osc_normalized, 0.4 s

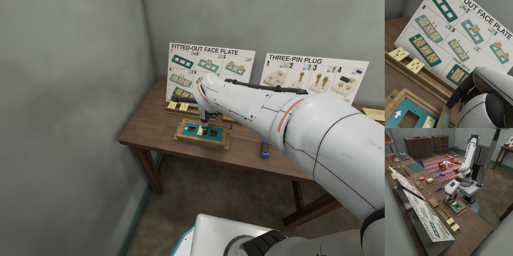R 520 208 82, 2 1 -100, 100 -4 2, 31, tips 22 31 176, 22 103 178, 9 64 89, -14 60 80, -31 60 73. Base. Camera 17 172 606, 65 13 -75, 20 -98 0

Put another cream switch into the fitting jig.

[-0.133, -0.007, -0.034, 0.000, 0.000, 0.000, 0.77, 0.000, 0.000, 0.000, 0.000, 0.000, 0.000, 0.000, 0.000, 0.000, 0.000, 0.000, 0.000, 0.000, 0.000, 0.000, 0.000, 0.000, 0.000]
